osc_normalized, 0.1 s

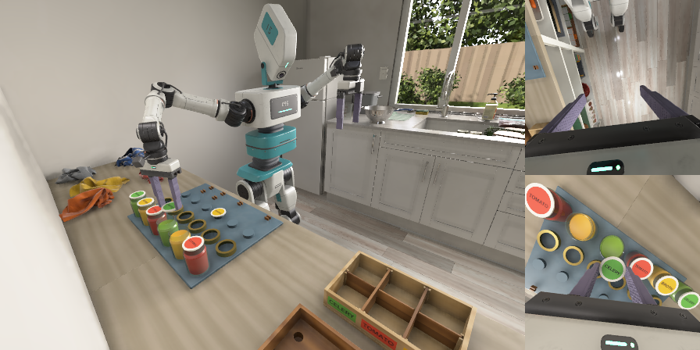R 180 -668 1000, 0 1 -100, -90 -43 0, 61. L 471 22 1181, 0 0 -100, 0 100 0, 128. Base. Camera 942 -918 1419, -67 62 -42, 70 71 -7

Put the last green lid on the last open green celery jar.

[0.034, -0.049, -0.023, 0.000, 0.000, 0.000, 0.14, 0.000, 0.000, 0.000, 0.000, 0.000, 0.000, -1.00, 0.000, 0.000, 0.000]
